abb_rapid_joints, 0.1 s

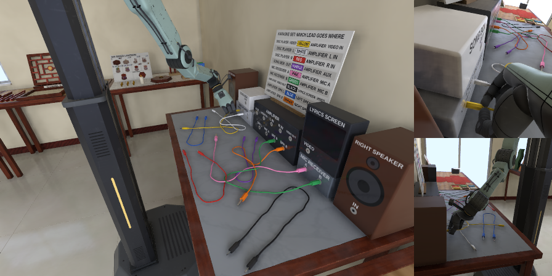R joints -41 30 39 -37 -88 161, 576 224 824, 44 -3 -90, -23 -97 -7, 0, tips 20 45 128, 25 65 130, 8 54 76, -14 51 68. Torso joints 803. Base. Camera 16 -816 1310, 29 82 -49, 93 -37 -6
MoveAbsJ [-41.0,30.1,39.3,-36.8,-87.7,161.4], vmax, fine, tool0;
g_MoveTo 0.0;
Set_thumb [19.8,45.4,128.4];
Set_index [24.9,64.8,130.0];
Set_middle [8.3,53.8,75.7];
Set_ring [-13.5,50.9,67.6];
Set_torso [802.6];
Set_base [0.0,0.0,0.0];

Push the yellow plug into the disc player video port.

MoveAbsJ [-40.8,30.0,39.6,-36.9,-87.2,161.1], vmax, fine, tool0;
Set_thumb [25.5,64.6,117.3];
Set_index [29.1,46.4,118.9];
Set_middle [8.3,53.8,75.6];
Set_ring [-13.5,52.0,67.6];
